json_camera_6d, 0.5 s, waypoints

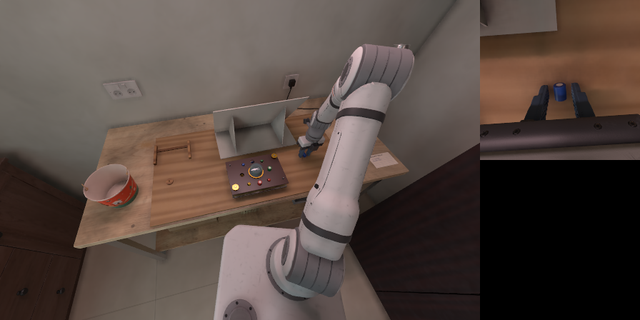R 327 -30 885, 0 58 81, 97 -21 15, 33. Base. Head 5 54. Camera 1543, 0 -59 -81
{"arm": {"position": [0.327, -0.030, 0.885], "rotation": [-0.261, -0.784, 0.564, 0.965, -0.211, 0.153], "gripper": 0.033}, "base": [0.000, 0.000, 0.000], "head": [0.083, 0.943]}

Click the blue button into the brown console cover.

{"arm": {"position": [0.327, -0.030, 0.886], "rotation": [-0.261, -0.785, 0.562, 0.965, -0.212, 0.152], "gripper": 0.000}, "base": [0.000, 0.000, 0.000], "head": [0.082, 0.943]}
